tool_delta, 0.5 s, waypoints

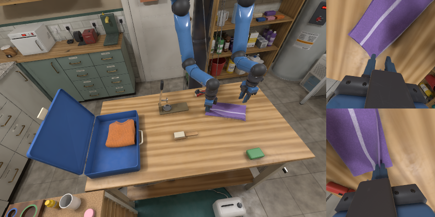R 239 811 670, 0 100 0, -35 0 -94, 3. L 473 762 704, -9 100 -4, -30 1 95, 29. Base. Camera 837, -6 75 65, 100 8 0

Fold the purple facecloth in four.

R500505502500500500499 L500500500 B500500500
